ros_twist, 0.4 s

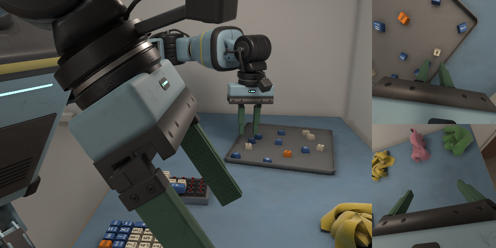R 690 -207 210, 52 22 -83, 39 -92 1, 110. L 414 507 48, 0 -1 -100, -84 -54 0, 25. Base. Camera 805 -443 363, -50 82 -28, 85 52 1

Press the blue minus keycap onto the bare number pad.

right_twist: {linear: {x: 0.000, y: 0.000, z: 0.000}, angular: {x: 0.00, y: 0.00, z: 0.00}}
right_gripper: {position: 0.110}
left_twist: {linear: {x: 0.004, y: 0.042, z: -0.023}, angular: {x: -0.02, y: 0.00, z: 0.03}}
left_gripper: {position: 0.025}
cmd_vel: {linear: {x: 0.000, y: 0.000}, angular: {z: 0.000}}
